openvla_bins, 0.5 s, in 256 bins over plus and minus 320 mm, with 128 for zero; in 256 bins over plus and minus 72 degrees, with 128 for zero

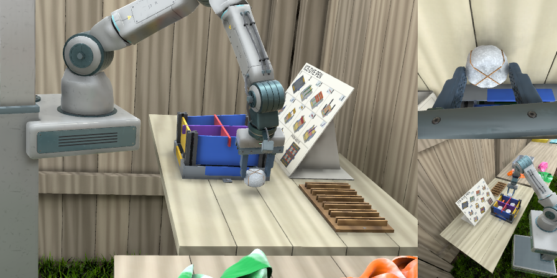R 118 82 1495, -7 80 59, -99 4 -16, 52. Base. Camera 544, 8 -96 -28

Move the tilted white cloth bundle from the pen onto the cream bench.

127 135 130 128 128 128 66 128 128 128
